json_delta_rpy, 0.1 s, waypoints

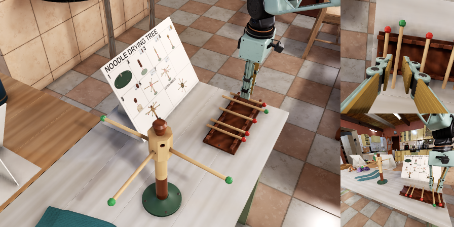R 901 -577 92, 0 0 -100, 0 100 0, 23. Camera 653 400 856, 38 -63 -67, -86 -51 0

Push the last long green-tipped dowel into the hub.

{"arm": {"position": {"x": 0.4, "y": 0.8, "z": -4.0}, "rotation": {"roll": -0.3, "pitch": -0.2, "yaw": 0.0}}}
